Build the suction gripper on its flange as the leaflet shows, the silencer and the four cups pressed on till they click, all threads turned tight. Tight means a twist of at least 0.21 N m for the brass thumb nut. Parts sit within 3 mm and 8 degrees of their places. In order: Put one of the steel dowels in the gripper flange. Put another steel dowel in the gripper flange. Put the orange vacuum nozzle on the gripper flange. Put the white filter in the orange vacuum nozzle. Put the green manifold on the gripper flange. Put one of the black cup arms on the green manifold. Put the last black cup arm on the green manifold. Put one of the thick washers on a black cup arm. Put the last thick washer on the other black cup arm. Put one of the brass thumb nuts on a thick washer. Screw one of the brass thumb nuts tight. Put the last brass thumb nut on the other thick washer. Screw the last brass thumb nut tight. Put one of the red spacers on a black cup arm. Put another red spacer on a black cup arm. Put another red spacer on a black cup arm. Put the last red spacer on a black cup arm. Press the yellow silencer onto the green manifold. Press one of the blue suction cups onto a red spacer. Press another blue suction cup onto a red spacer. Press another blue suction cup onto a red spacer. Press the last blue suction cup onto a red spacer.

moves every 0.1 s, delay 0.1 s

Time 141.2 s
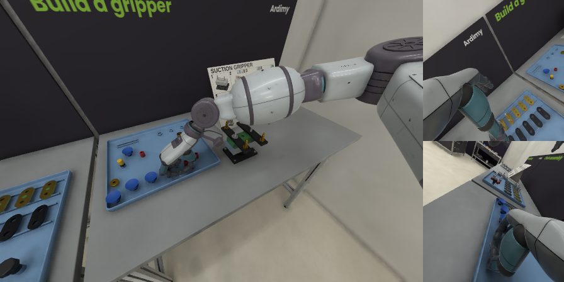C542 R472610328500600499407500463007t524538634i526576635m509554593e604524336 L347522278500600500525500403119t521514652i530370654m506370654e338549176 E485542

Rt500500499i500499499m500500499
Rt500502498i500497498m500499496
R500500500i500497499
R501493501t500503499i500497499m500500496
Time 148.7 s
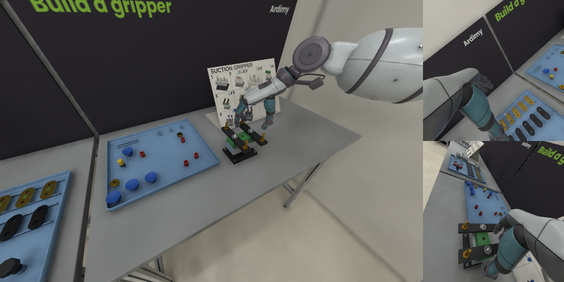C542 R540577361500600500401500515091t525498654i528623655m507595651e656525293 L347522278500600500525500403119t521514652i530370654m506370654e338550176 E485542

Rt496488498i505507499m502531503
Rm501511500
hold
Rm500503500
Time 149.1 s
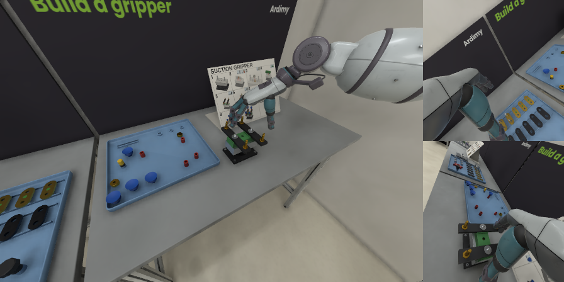C542 R540577361500600500401500515119t521486652i533630653m509629655e656525293 L347522278500600500525500403119t521514652i530370654m506370654e338550176 E485542

R500495500t500503501i500496501m500495500e500496499
R500487500t500507501i500493501m500490499e499492499
R497479501t500510501i500491501m500489500
R492473502t500511501i500490500m500489500
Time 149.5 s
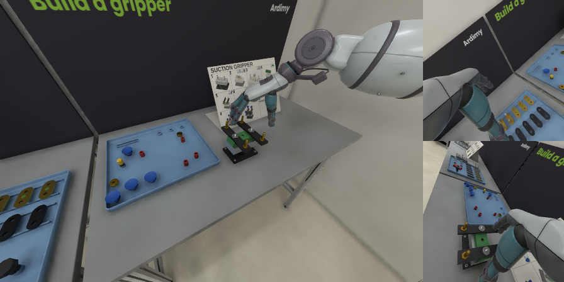C542 R539571361500600500401500515108t521493653i533623655m509621654e655522293 L347521278500600500525500403119t521514652i530370654m506370654e338548176 E485542

R485474504500499500500t500510500i500490500m500490500
R476480508500499501500t500511500i500490500m500489500
R470489510t500511500i501490500m500489500
R467497510500499500500t500511500i501489500m500489500e478486523
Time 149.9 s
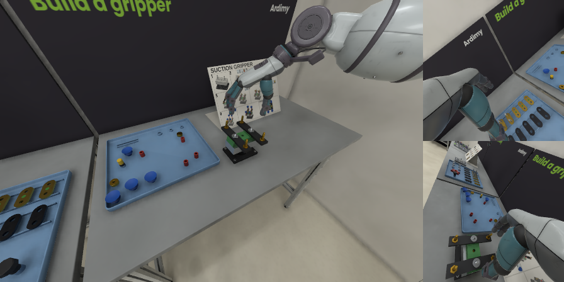C542 R530562364499600500401499514082t521506653i533610655m509608654e649517300 L347521278500600500525500403119t521514652i530370654m506370654e338548176 E485542

R466502509500499501500t500511500i500489500m500489500e477488523
R467506509500499501500t500510500i500489500m500489500e477490522
R468509509501499501500t500509500i500489500m500489500
R468510509501499501500t500509500i500489500m500489500
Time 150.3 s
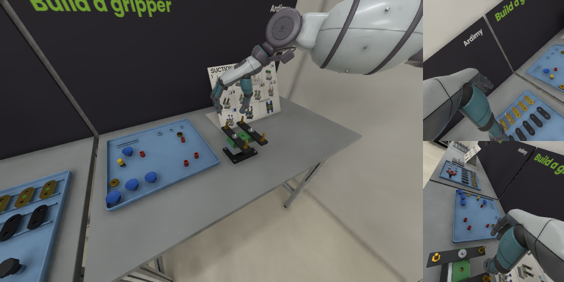C542 R516565368499600500401499513056t521519653i534596655m509594655e639512310 L347522278500600500525500403119t521514652i530370654m506370654e338549176 E485542

R468511509500499501500t500509500i500489500m500495500
R468511509500499501500t500510500i500494500m500495500
R468511509501499501500t500500499i500498500m500498500e477497518
R468511509501499501500t501505499i500496499m500494499e475497518
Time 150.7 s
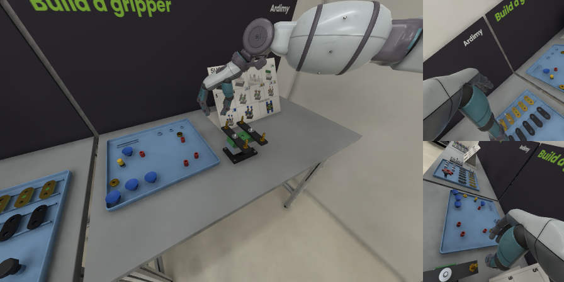C542 R502570372498600500401498511038t521528653i534586655m509586655e628512319 L347522278500600500525500403119t521514652i530370654m506370654e338549176 E485542

R468511509501499501500t500501500i500499500m500499500e474498518
R468511509501499501500t500503500i500498500m500499500e474499517
R468511509501499501500t500509499i499496499m500497499e475501516
R469513509500499501500t500501500i500501500m500501500e474503516
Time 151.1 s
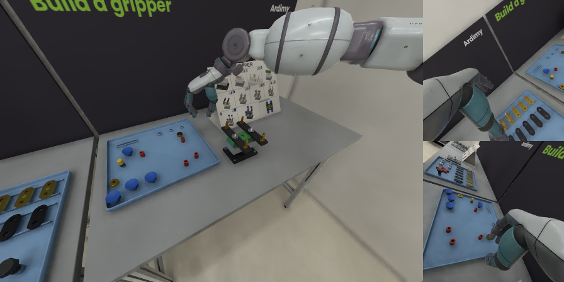C542 R488574376498600500400498509032t521531653i534584654m509584654e616511327 L347522278500600500525500403119t521514652i530370654m506370654e338549176 E485542

R469514508500499501500i500501500e473505516
R470516508501499501500e475505514
R471517508501499501500i500501500e475505513
R473519508e475509513
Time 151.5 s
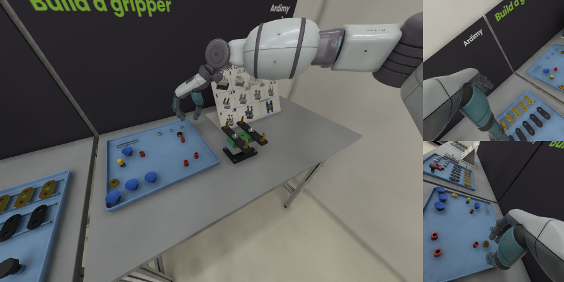C542 R475581379497600500400497508033t521531653i534585654m509585654e604513333 L347522278500600500525500403119t521514652i530370654m506370654e338549176 E485542

R475523507500499501500e477512512
R478526507e480512510
R484525505e484512508
R490524503501500501500e491511505
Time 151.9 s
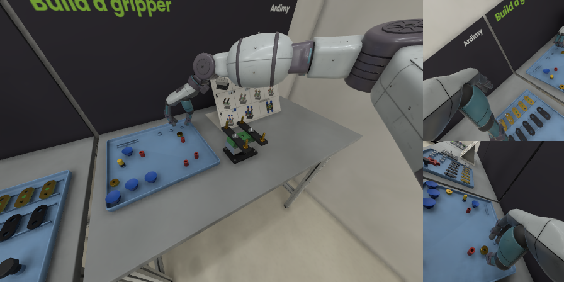C542 R466591382496600499400496507034t521531653i534585654m509585654e595518338 L347522278500600500525500403119t521514652i530370654m506370654e338548176 E485542

R495520501
R499515501
R500509500
hold
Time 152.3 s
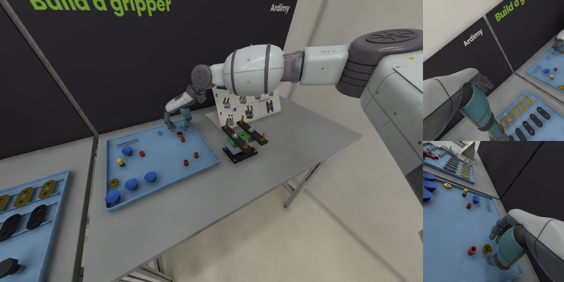C542 R464598382495600500400495507034t521531653i534585654m509585654e594521339 L347521278500600500525500403119t521514652i530370654m506370654e338548176 E485542

R500501500
hold
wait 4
R500504498
R500509496
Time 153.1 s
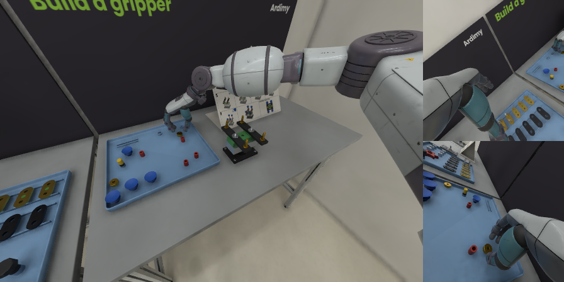C542 R464598382495600500400495507034t521531653i534585654m509585654e594522339 L347521278500600500525500403119t521514652i530370654m506370654e338548176 E485542

R500512496
R500510499
R500508500
R500506500e497499501
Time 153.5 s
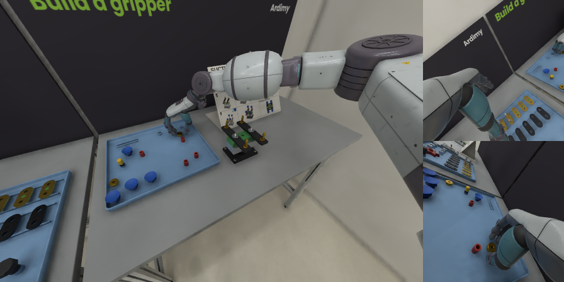C542 R464602381495600500400495507034t521531653i534585654m509585654e594524339 L347521278500600500525500403119t521514652i530370654m506370654e338548176 E485542

Re499498500
hold
hold
hold
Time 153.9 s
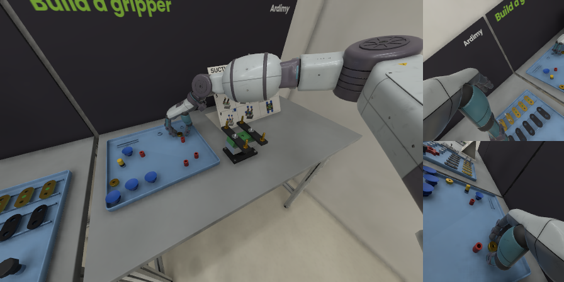C542 R464604381495600500400495507034t521531653i534585654m509585654e593524339 L347522278500600500525500403119t521514652i530370654m506370654e338549176 E485542

Rt500501500i500499500m500499500
Rt500504500i500496500m500496500
hold
Rt500504500i500496500m500496500
Rt500504500i500495500m500496500
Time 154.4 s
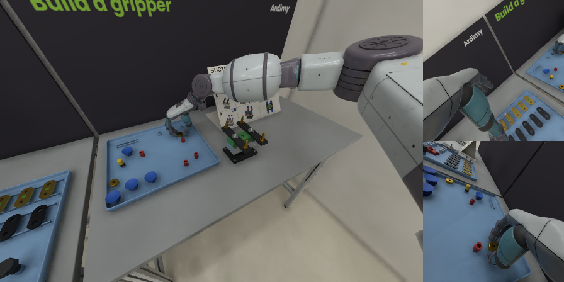C542 R464604381496600500400496507027t522534653i534581654m509581654e593524339 L347522278500600500525500403119t521514652i530370654m506370654e338549176 E485542

Rt500504500m500496500
Rt500504500i500495500m500495500
Rt500504500i500495500m500495500
Rt500502500i500499500m500499500
Rt500508498i499498499m500498499
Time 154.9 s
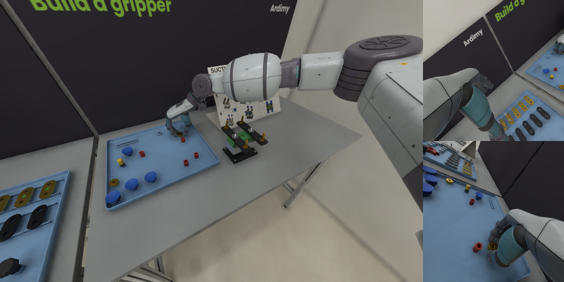C542 R464604381495600500400495507021t522536654i534577655m509577655e593524339 L347522278500600500525500403119t521514652i530370654m506370654e338549176 E485542

Rt501513496i499496498m500496497
Rt501515496i499494498m500495497
R500499500t501514496i499493498m499493497
R501492499
R503483498500499500500
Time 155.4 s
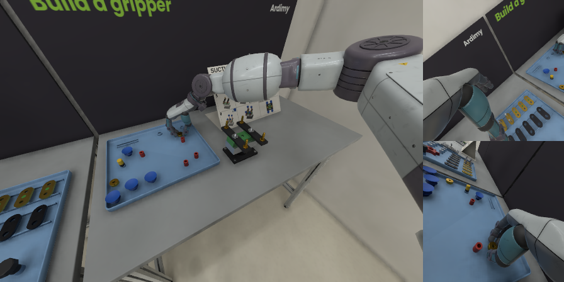C542 R464603381495600500400495507018t522538653i534577654m509577654e594523339 L347522278500600500525500403119t521514652i530370654m506370654e338549176 E485542

R511474494500497500500i499493498
R521469490500496500500e520488491
R531468485500494500500e531489486
R538468481500492500500e537494483
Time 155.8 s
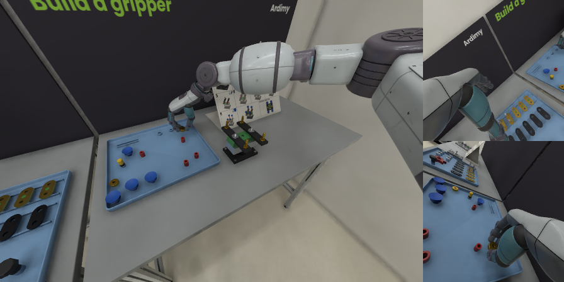C542 R472590377495600501400495501018t522538653i534577654m508577654e603519335 L347522278500600500525500403119t521514652i530370654m506370654e338549176 E485542

R542472479499491500500e539497481
R543473479499491499500e537496480
R544474479499491499500e536499479
R544475478499490499500e537501477
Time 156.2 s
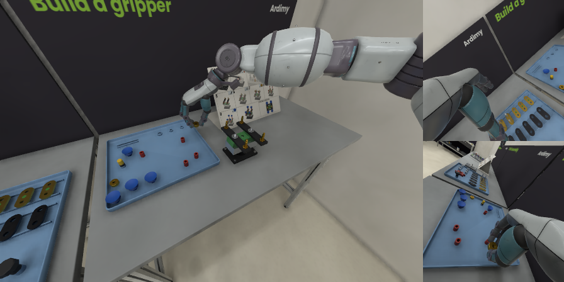C542 R491579368495600501401495488018t522538653i534577654m508577654e620518326 L347522278500600500525500403119t521514652i530370654m506370654e338549176 E485542

R545476478499490499500e534501477
R545476478499490499500e532499476
R544480478498491499500e529502477
R541485479498491499500e527506478
